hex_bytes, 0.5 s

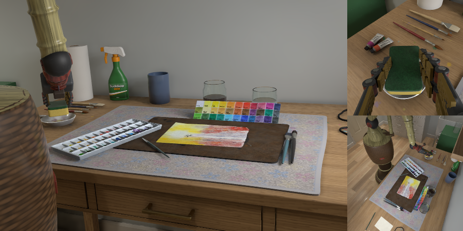R -413 306 1297, -29 58 76, 94 1 35, 53. Camera 389, -2 28 96, 100 5 0

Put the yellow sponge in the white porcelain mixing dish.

7867D68CA8008008009B0
